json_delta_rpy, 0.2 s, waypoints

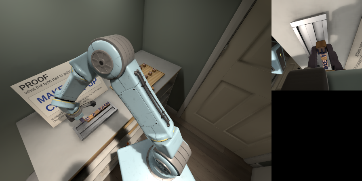R 370 361 80, -1 0 -100, 87 50 -1, 25. Head -18 49. Camera 14 160 645, 63 -21 -75, -31 -95 0

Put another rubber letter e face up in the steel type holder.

{"arm": {"position": {"x": -0.9, "y": 0.3, "z": -9.0}, "rotation": {"roll": 0.0, "pitch": 0.0, "yaw": -0.5}, "grip": 0.00}}
